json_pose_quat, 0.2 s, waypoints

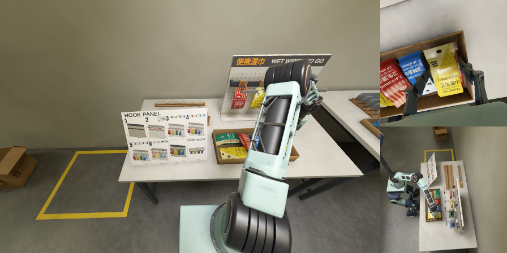R 472 -392 64, 1 1 -100, 3 -100 -1, 92. Base. Camera -2 134 715, 66 -1 -75, -2 -100 0
{"arm": {"position": [0.472, -0.392, 0.064], "rotation": [0.004, -1.000, -0.017, -0.003], "gripper": 0.092}, "base": [0.000, 0.000, 0.000]}

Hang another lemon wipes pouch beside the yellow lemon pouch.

{"arm": {"position": [0.472, -0.392, 0.061], "rotation": [0.006, -1.000, -0.017, -0.003], "gripper": 0.065}}
